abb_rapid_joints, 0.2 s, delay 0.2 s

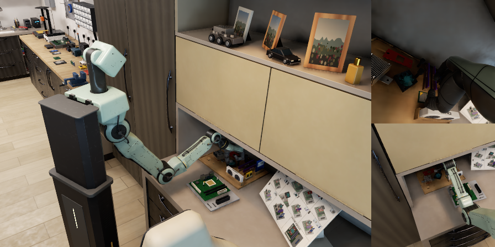R joints 23 29 87 -13 -71 12, 720 -299 81, 9 -13 -99, 79 -59 15, 17, tips 22 31 129, 23 82 131, 8 53 90, -13 48 80. Torso joints 552. Base. Camera -702 -895 1148, 73 49 -47, 56 -83 1
MoveAbsJ [22.5,28.6,86.9,-13.2,-71.4,12.4], vmax, fine, tool0;
g_MoveTo 16.8;
Set_thumb [22.4,31.4,129.3];
Set_index [23.1,81.8,130.7];
Set_middle [8.0,52.7,89.6];
Set_ring [-13.2,48.1,79.8];
Set_torso [551.5];
Set_base [0.0,0.0,0.0];

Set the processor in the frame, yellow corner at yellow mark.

MoveAbsJ [19.2,31.2,82.2,-25.3,-77.0,32.2], vmax, fine, tool0;
g_MoveTo 17.2;
Set_thumb [22.6,30.6,130.0];
Set_index [22.6,81.1,130.7];
Set_middle [8.0,52.1,89.3];
Set_ring [-13.3,47.9,80.2];
